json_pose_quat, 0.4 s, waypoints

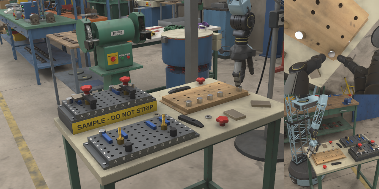R 542 -228 73, 0 0 -100, 15 -99 0, 33, tips 0 -30 176, 30 122 159, 0 27 178, -30 119 162. Camera -29 1169 570, 60 -72 -35, -78 -63 -6
{"arm": {"position": [0.542, -0.228, 0.073], "rotation": [0.001, 0.997, 0.076, 0.000], "gripper": 0.033, "thumb": [0.000, -0.030, 0.176], "index": [0.030, 0.122, 0.159], "middle": [0.000, 0.027, 0.178], "ring": [-0.030, 0.119, 0.162]}}

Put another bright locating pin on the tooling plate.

{"arm": {"position": [0.542, -0.227, 0.045], "gripper": 0.034, "thumb": [0.000, -0.029, 0.175], "index": [0.030, 0.125, 0.157], "ring": [-0.030, 0.124, 0.157]}}
